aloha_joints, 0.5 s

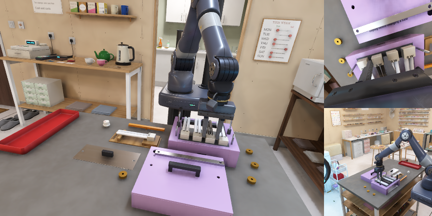R joints -19 46 81 0 53 19, 522 162 971, -1 -1 -100, 1 -100 1, 34. Torso joints 591. Base. Camera 1094 84 1290, -91 -16 -39, -20 98 6
[-0.337, 0.799, 1.419, -0.004, 0.931, 0.334, 0.31, 0.591, 0.000, 0.000, 0.000]

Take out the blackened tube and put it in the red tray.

[-0.338, 0.819, 1.422, -0.004, 0.908, 0.335, 0.31, 0.591, 0.000, 0.000, 0.000]
